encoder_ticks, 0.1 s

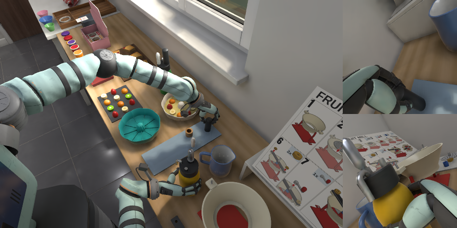R joints 58 -1 -92 71 12 -110 -134, 486 126 896, 79 57 -24, 58 -81 0, 60, tips 12 4 104, 17 76 105, 3 78 105. L joints 71 57 -95 60 108 -26 8, 627 349 867, 0 0 -100, -97 25 0, 20, tips 13 -23 104, 18 -57 105, 3 -56 105. Torso joints 302. Base. Camera 407 -190 1594, 8 65 -76, 98 -21 -7
2712,2035,1005,2858,2182,801,522,60,12,4,104,17,76,105,3,78,105,2859,2691,972,2729,3272,1757,2136,20,13,-23,104,18,-57,105,3,-56,105,302,0,0,2048

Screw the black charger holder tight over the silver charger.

2711,2034,1005,2858,2182,801,522,45,15,46,94,17,48,102,3,63,103,2875,2708,966,2752,3264,1748,2157,5,15,-41,99,17,-44,101,3,-49,102,302,0,0,2048
